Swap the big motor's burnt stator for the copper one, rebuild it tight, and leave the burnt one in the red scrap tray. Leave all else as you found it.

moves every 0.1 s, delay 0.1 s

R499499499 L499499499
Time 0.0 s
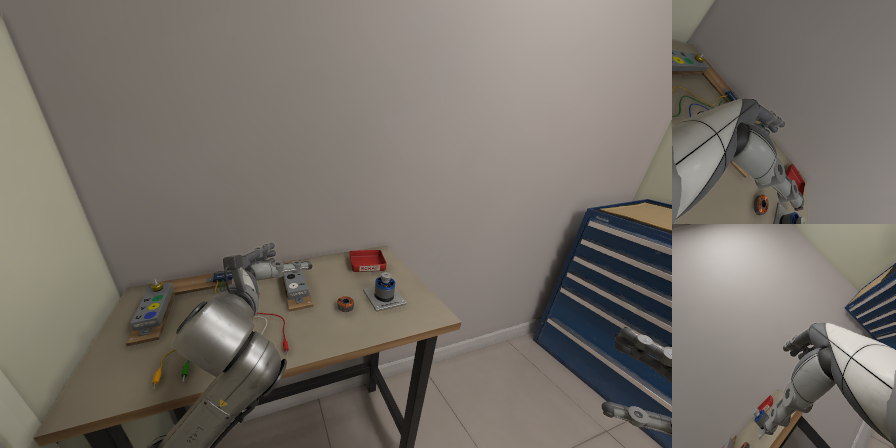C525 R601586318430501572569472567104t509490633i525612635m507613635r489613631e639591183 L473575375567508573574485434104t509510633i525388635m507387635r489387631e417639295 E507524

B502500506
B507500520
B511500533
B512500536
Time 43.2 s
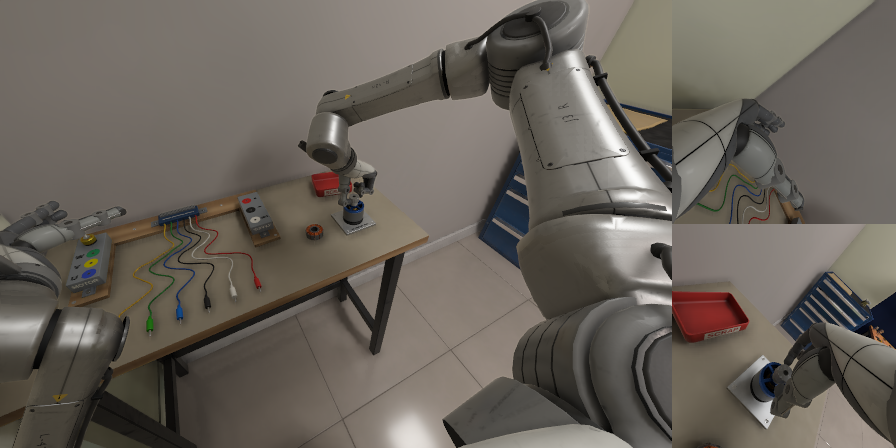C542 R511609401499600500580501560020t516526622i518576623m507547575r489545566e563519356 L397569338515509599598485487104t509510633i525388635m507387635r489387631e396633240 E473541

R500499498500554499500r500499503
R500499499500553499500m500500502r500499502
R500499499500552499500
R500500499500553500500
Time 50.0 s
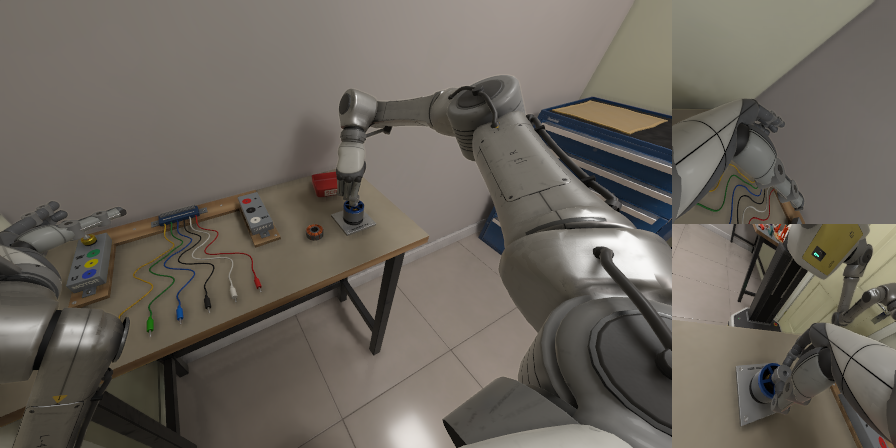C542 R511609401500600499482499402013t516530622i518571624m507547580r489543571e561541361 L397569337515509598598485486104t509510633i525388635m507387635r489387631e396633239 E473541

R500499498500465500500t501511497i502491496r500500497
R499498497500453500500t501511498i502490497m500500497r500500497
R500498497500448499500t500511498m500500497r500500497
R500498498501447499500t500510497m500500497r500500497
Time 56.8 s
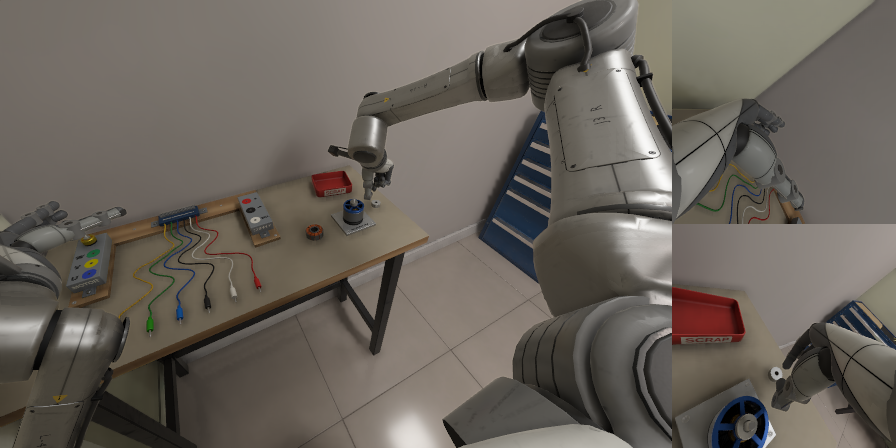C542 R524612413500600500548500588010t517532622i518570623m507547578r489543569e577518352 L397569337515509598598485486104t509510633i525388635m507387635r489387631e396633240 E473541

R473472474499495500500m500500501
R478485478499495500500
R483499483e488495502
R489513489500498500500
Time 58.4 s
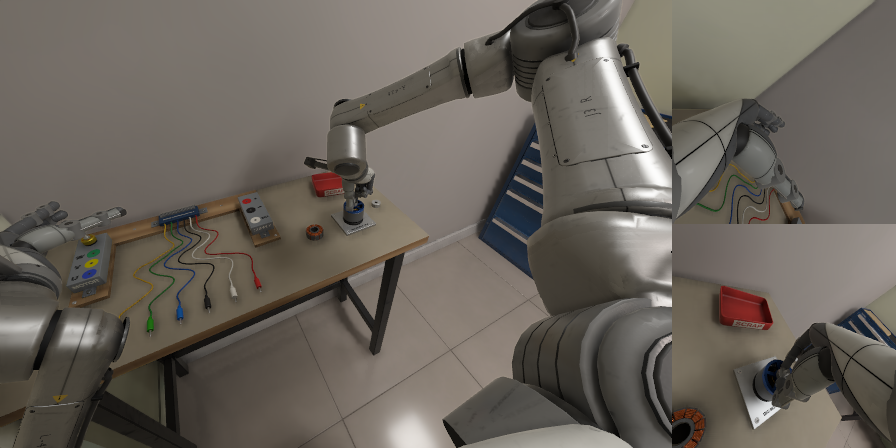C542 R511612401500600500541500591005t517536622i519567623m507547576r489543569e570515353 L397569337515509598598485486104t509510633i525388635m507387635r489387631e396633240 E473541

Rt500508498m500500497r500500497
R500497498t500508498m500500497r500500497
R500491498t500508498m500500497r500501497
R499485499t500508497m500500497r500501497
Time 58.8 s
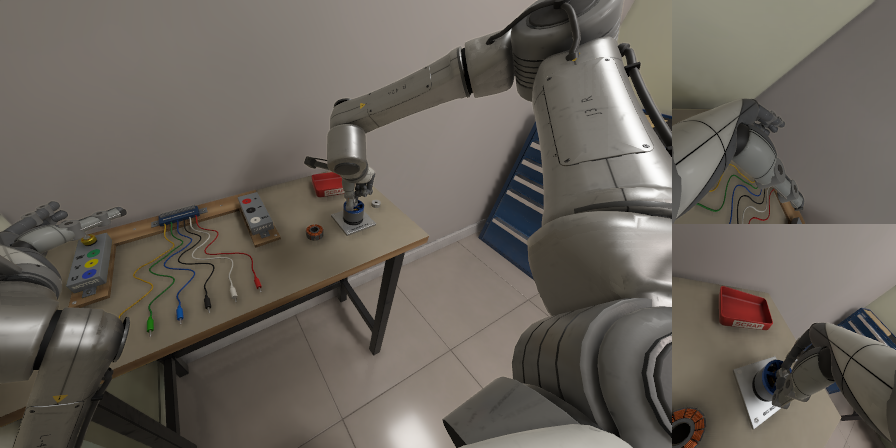C542 R511612401500600500541500591005t517536622i518567623m507547573r489544565e571515353 L397569337515509598598485486104t509510633i525388635m507387635r489387631e396633239 E473541

R498479500t500508497m500500497r500501497
R495478501500499500500
R487488504500498500500t500508497m500501498r500501498
R479503509500497500500t500508498
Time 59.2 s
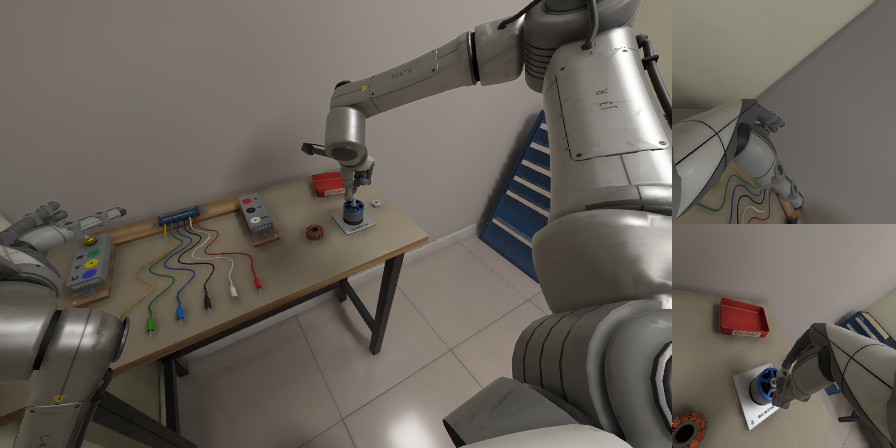C542 R510604402500600500540500592005t517536621i518566623m507547569r489545561e572512351 L397569338515509598598485486104t509510633i525388635m507387635r489387631e396633240 E473541

R470516514500496500500t500508498r500502499
R464523516500495500500t500508498m500501499
R464527515500494500500t500508497e460520513
R469529513501495500500t500508497
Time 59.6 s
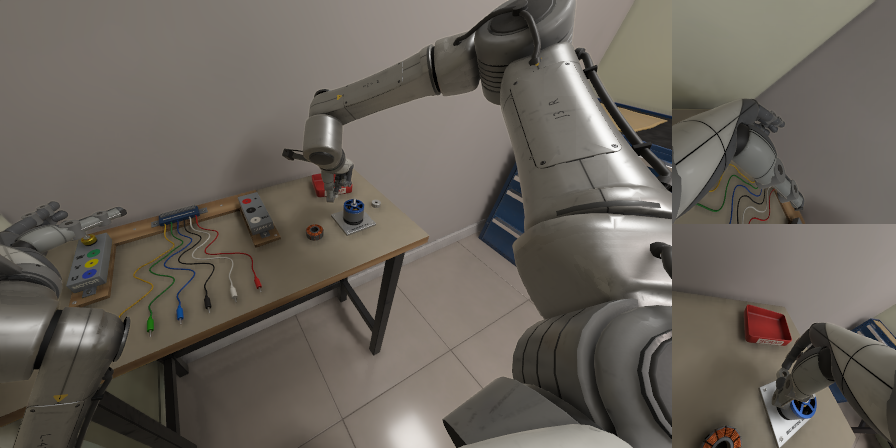C542 R496612408500600499534501594006t517536622i518566623m507549568r489547560e561516356 L397569338515509598598485487104t509510633i525388635m507387635r489387631e396633239 E473541

R479528508501497501500t500508497
R489527504501498501500t500508498
R496520501t500508498
R500513499t500508498
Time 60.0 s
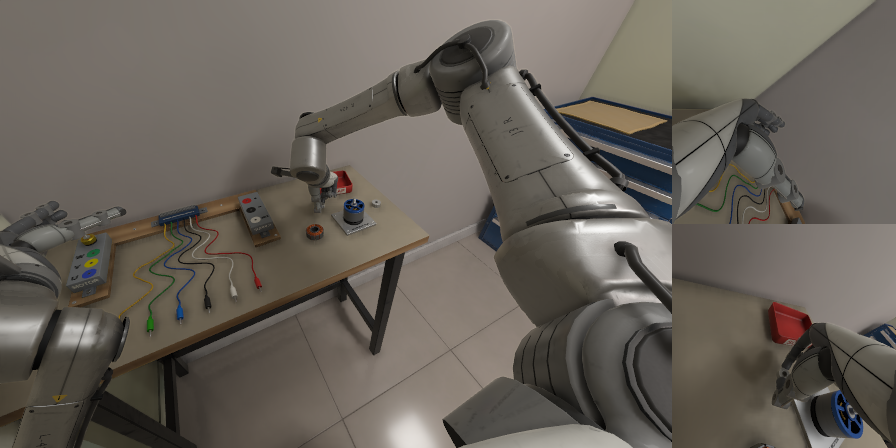C542 R488624411500600499529501596006t517536622i518566623m507549568r489547560e549525359 L397569337515509598598485486104t509510633i525388635m507387635r489387631e396633240 E473541

R501508499t500508497
R500504499t500506498i501493497
R500501499t500502499i500498499
R500500499500499500500t500499500i500501500
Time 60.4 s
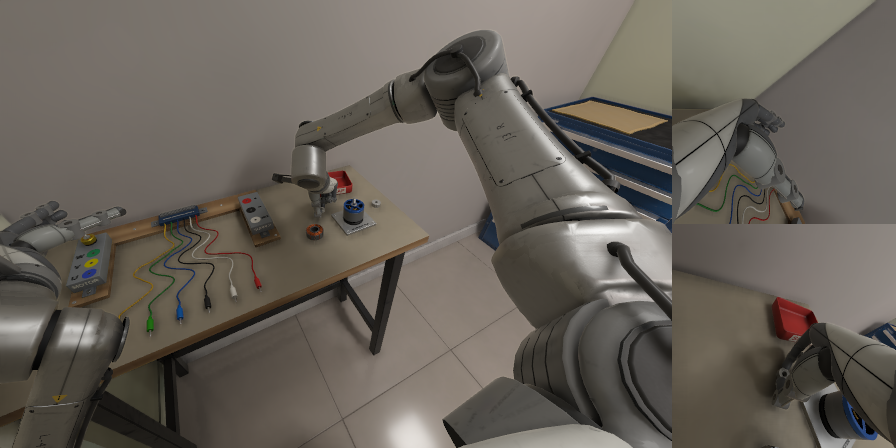C542 R488627411500600500529500596006t517536622i518566623m507549568r489547560e548527360 L397569337515509598598485486104t509510633i525388635m507387635r489387631e396633240 E473541

hold
Ri500501500
Rt500499500i500502500
Rt500497500i500504501
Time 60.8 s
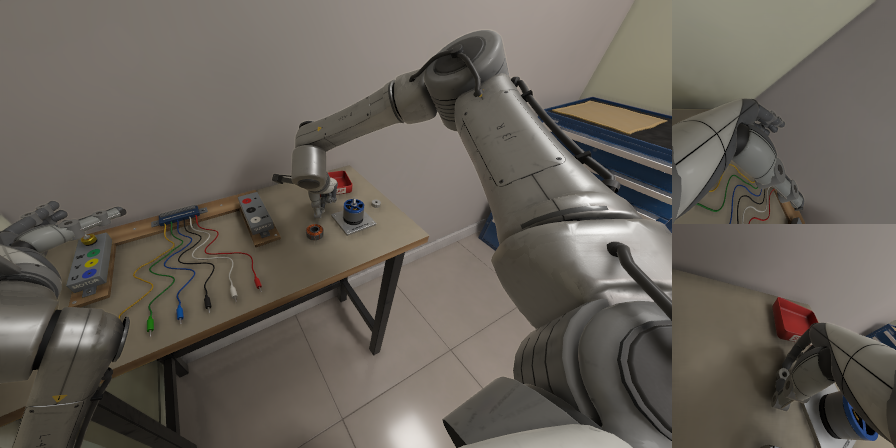C542 R488627412500600500529500596008t517534622i518567623m507549568r489547560e548527360 L397569337515509598598485486104t509510633i525388635m507387635r489387631e396633240 E473541

Rt499494500i499507501m500499504r500499503
Ri499508501m500498507r500497506
Ri498507501m500498508r500497507
Rt500499500i499505501m500500507r500498507
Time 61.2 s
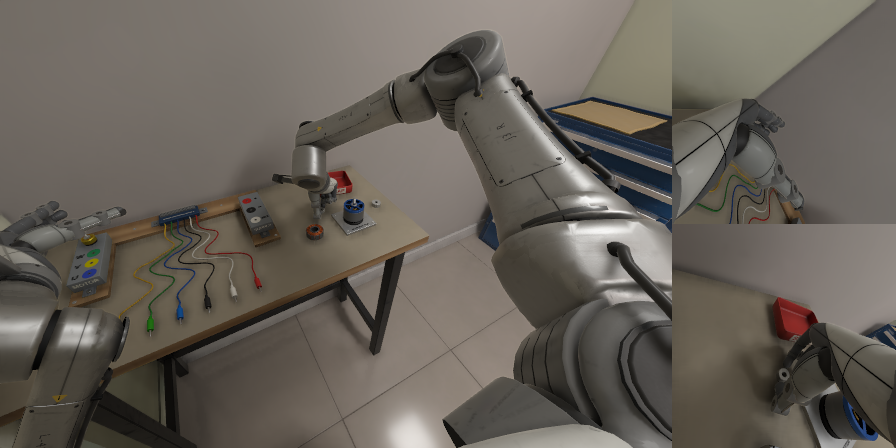C542 R488627412500600500529500596016t516528622i518573623m507547573r489545565e548527360 L397569337515509598598485486104t509510633i525388635m507387635r489387631e396633240 E473541

R501498499500499500500m499500505
R501492499r500500503
R502484498501501501500t500497500i499505501m500500502
R506477495502504503500t499493500i499505500r500500501
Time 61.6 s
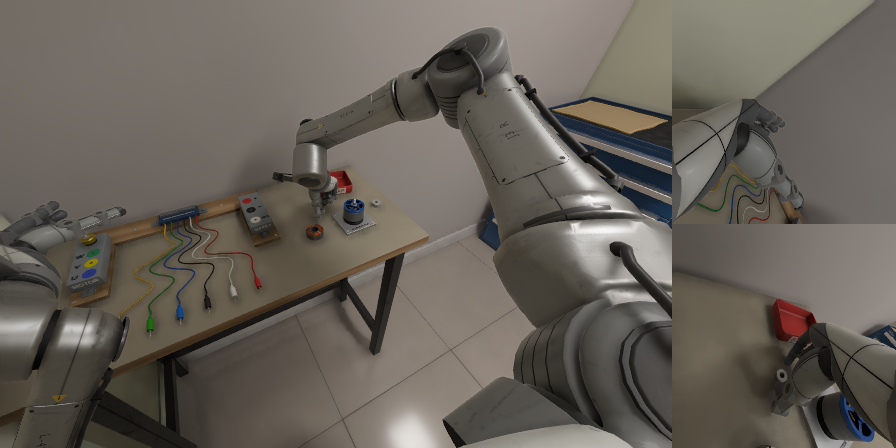C542 R488625411500600500528500596018t516528622i517577624m506547579r489543570e549527360 L397569337515509598598485486104t509510633i525388635m507387635r489387631e396633240 E473541

R512473491503507506500t498490501i499506501
R519476489505510508500t498489505i500507504
R523481487507512510500t498489508i500509507
R524484486507513511500t498491508i500508508
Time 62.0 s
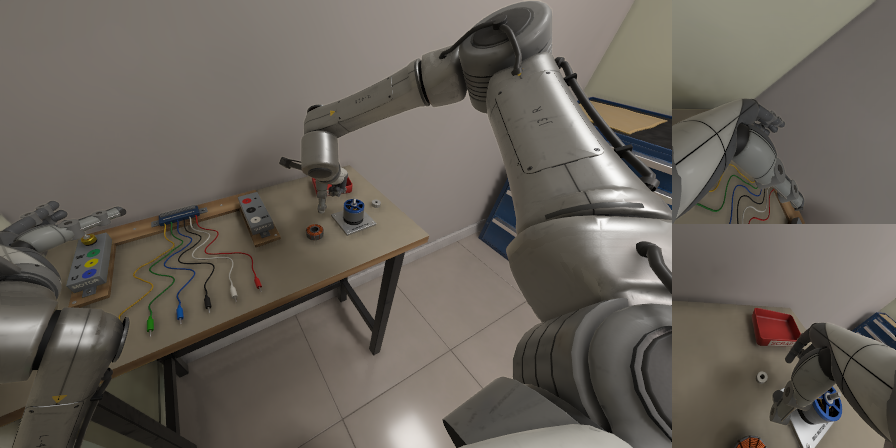C542 R493616409492600506537498593031t514518624i516584626m507547580r489543571e557520357 L397569337515508598598485486104t509510633i525388635m507387635r489387631e396633240 E473541

R524485485507514511500t498492505i500505505
R523484485507514510500t499498502
R523484486506514510500t500498500e522491491
R523486486506514511500t500501500
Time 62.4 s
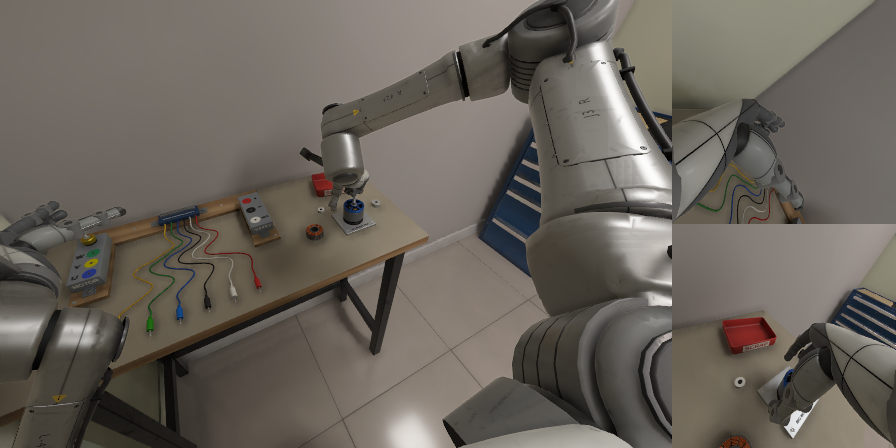C542 R503609403478595520556496583046t512508632i516593633m507547580r489543571e570516353 L397569337515509598598485486104t509510633i525388635m507387635r489387631e396633240 E473541

R521488487507513510500
R517497490506511508500t500501500
R511508495504509507500
R503519501503506504500
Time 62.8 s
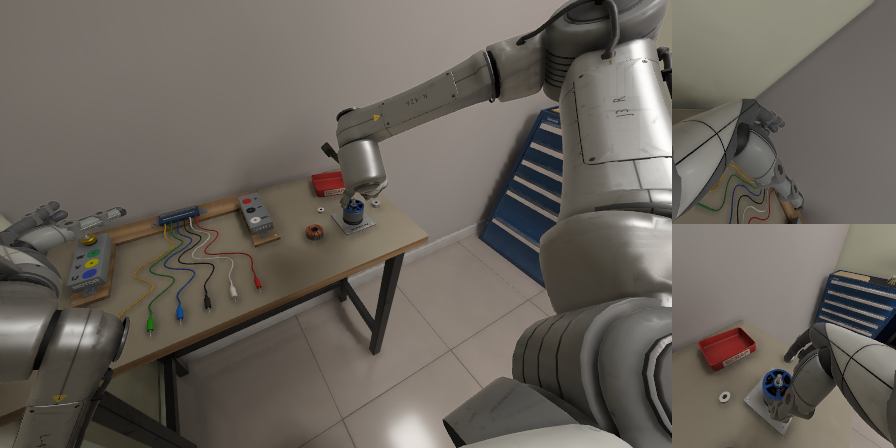C542 R511605399468589534571499570044t512509632i516593633m507547580r489543571e579514350 L397569338515509598598485486104t509510633i525388635m507387635r489387631e395633240 E473541

R498523504502503502500
R496520504
R497513502500501500500t500501498i500498498
R498507500t501505495i500495495
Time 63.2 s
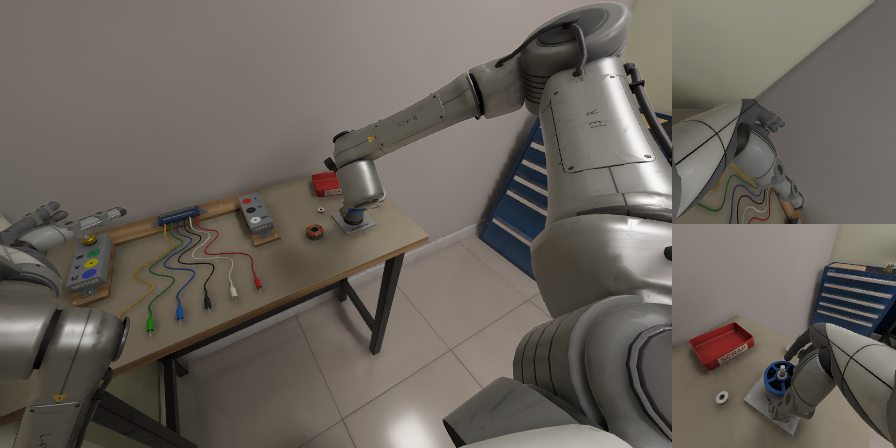C542 R511614401466586538575500566044t512510632i516592633m507547580r489543571e576520353 L397569338515509598598485486104t509510633i525388635m507387635r489387631e396633240 E473541

R499504500i500495495
Rt501505495i500496495
Rt501504495i500496495
Ri500497497
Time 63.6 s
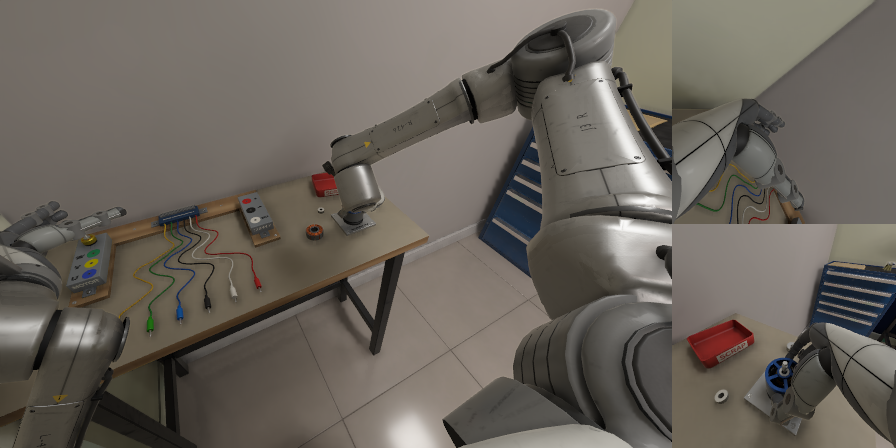C542 R511616401467586539576500565036t513515627i516587628m507547580r489543571e574521354 L397569338515509598598485486104t509510633i525388635m507387635r489387631e396633240 E473541

Rt500508502i501491500m500500499r500500499
Rt500517501i502481498m500500497r500500497
Rt501525497i503475494m500500496
Rt502526494i504475493r500500497
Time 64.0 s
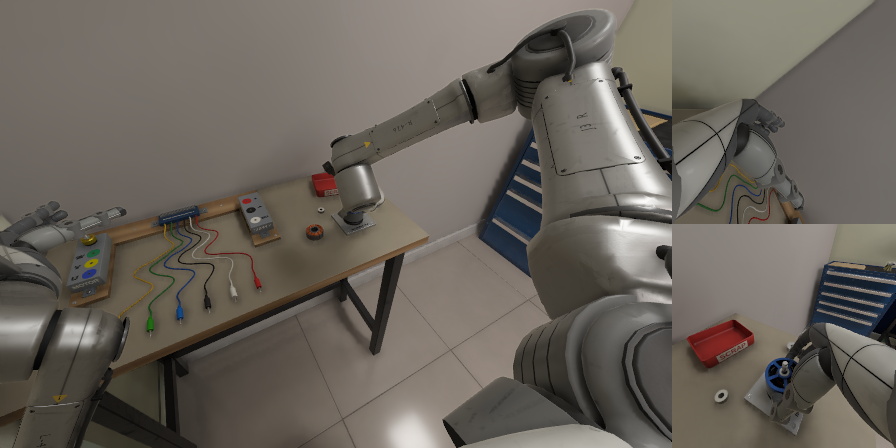C542 R511616401467586539576500565033t514517627i516584627m507547578r489543569e574521354 L397569337515509598598485486104t509510633i525388635m507387635r489387631e396633240 E473541

Rt502526492i504475491m500500497r500500497
Rt501525493m500500497r500500497
Rt501525494m500500497r500500497
Rt501524494i504476492m500500497r500501497
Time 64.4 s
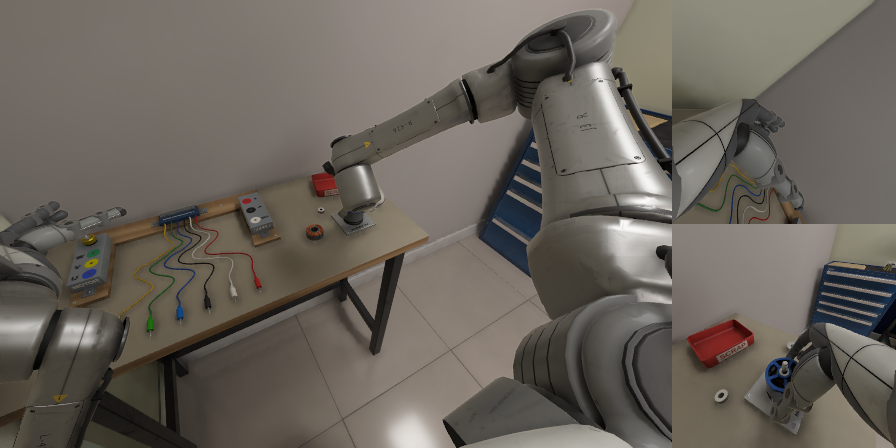C542 R511616401467586538576500565032t514517626i516584626m507547574r489543565e574521354 L397569338515509598598485486104t509510633i525388635m507387635r489387631e396633240 E473541

Rt501524494i504477493m500500497r500501497
Rt501523494m500500497r500501497
R499497499t501523495i503478493m500500497r500501498
Rt501522495m500501498
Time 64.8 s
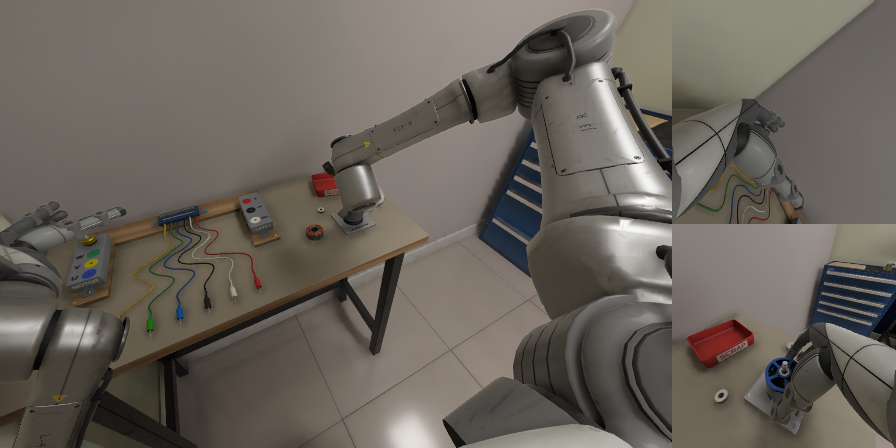C542 R511616401467586538576500565032t514517626i517584626m507547570r489545562e574521354 L397569337515509598598485486104t509510633i525388635m507387635r489387631e396633240 E473541

Rt501522495m500501498r500502499
Rt501522495m500501499
Rt501521496i502479494
R500495498t501521496
R500489498t501521496
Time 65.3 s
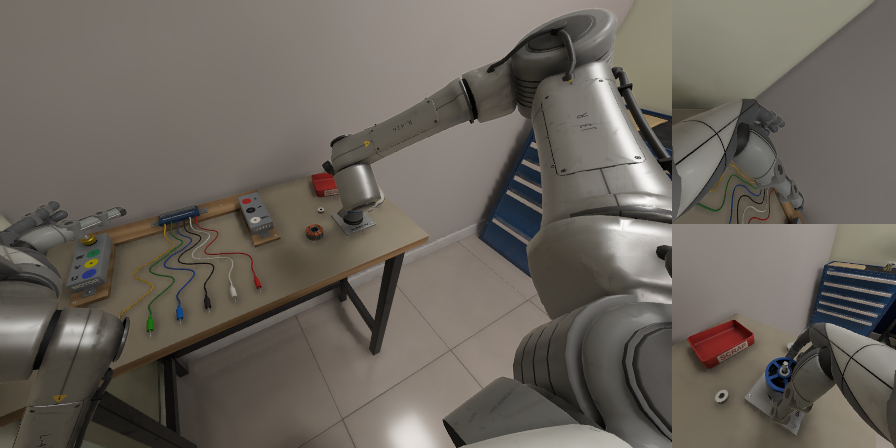C542 R511616401467586538576500565033t514517626i517584626m507548568r489547560e574521354 L397569338515509598598485486104t509510633i525388635m507387635r489387631e396633240 E473541

R499480498t501521496
R499472498t501521496e505485493
R500468498t501521496e507482491
R500467498t501521496
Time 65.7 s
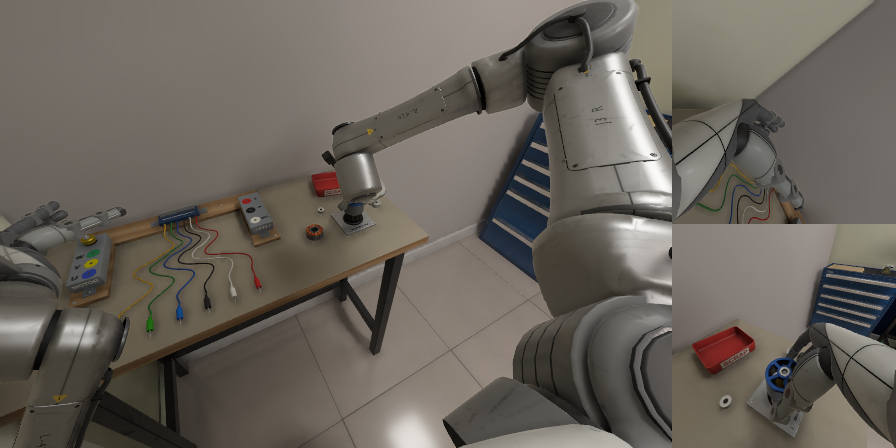C542 R511610401467586539576500565033t514517626i516584626m507548568r489547560e577517352 L397569337515509598598485486104t509510633i525388635m507387635r489387631e396633239 E473541

R500472496t501521495
R500481492500499500500t501522495
R501493483t501522495
R501505473500499500500t501521496
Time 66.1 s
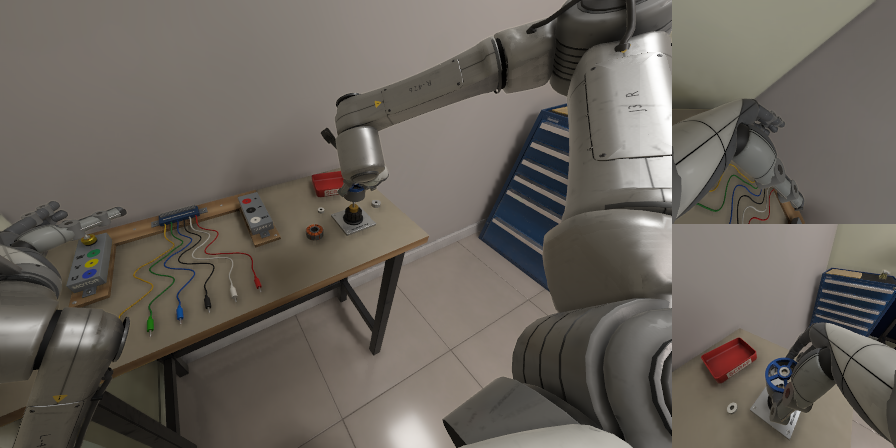C542 R511597400466586538575500566033t514517626i516584626m507548568r489547560e580512348 L397569338515509598598485486104t509510633i525388635m507387635r489387631e396633240 E473541

R501515465500498500500t501521496
R502521458500498500500t501521496
R502524458500498500500t501521495e487509509
R502526464500498500500t501521495e483511511
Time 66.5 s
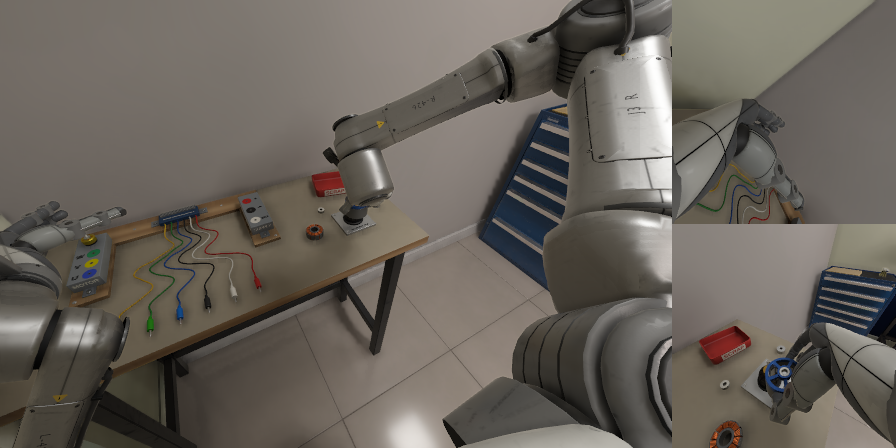C542 R512603385465586538574500568033t514517626i516584626m507548568r489547560e580513349 L397569338515509598598485486104t509510633i525388635m507387635r489387631e396633240 E473541

R501527474t501521495e483515512
R501526486t500521496e485517511
R500521494t500521496
R500514497t500521496
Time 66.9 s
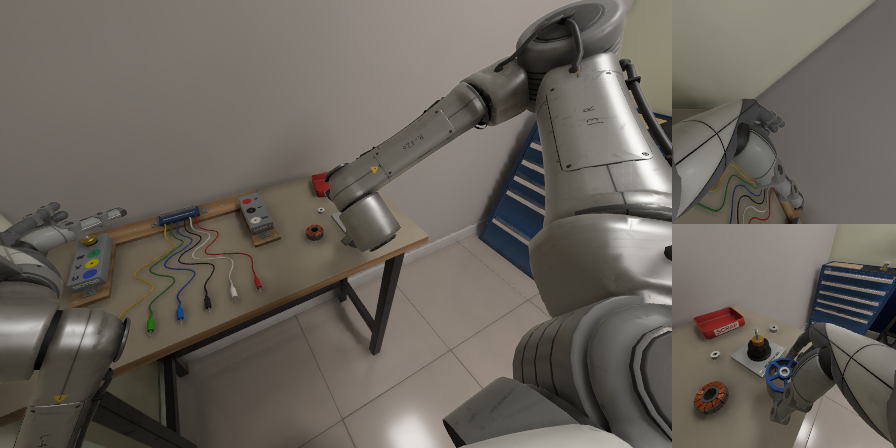C542 R512616374464586537572500569033t514517626i516584626m507548568r489547560e574520354 L397569338515509598598485486104t509510633i525388635m507387635r489387631e396633240 E473541

R501508498t500521495
R501504498t500521495
R500502499500499500500t500511499i501489498
Rt500500501i500499500
